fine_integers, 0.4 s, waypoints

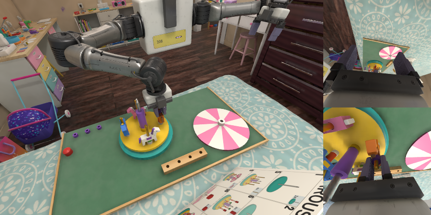R 528 -241 143, 0 0 -100, -1 100 0, 20. L 419 321 290, 1 -24 -97, 100 4 0, 94. Base. Camera 926 -345 542, -70 20 -68, 36 93 -9
52784,-24100,14257,-139,31391,39,1986,41921,32115,29018,20448,21374,-2519,9400,0,0,0

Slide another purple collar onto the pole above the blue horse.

52761,-24115,15138,-145,31377,38,3288,41909,32104,29048,20447,21373,-2520,9400,4,0,0
